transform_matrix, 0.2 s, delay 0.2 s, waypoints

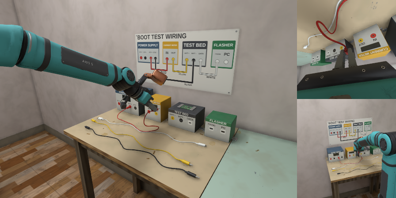R 717 -81 113, 62 -25 -75, 37 93 -1, 11. Camera 56 -534 439, 76 56 -33, 58 -81 -3
matrix: -0.698 0.365 0.616 0.717 0.266 0.931 -0.250 -0.081 -0.665 -0.010 -0.747 0.113; gripper: 0.011

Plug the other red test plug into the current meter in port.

matrix: -0.738 0.155 0.657 0.729 0.115 0.988 -0.104 0.007 -0.665 -0.002 -0.747 0.079; gripper: 0.000
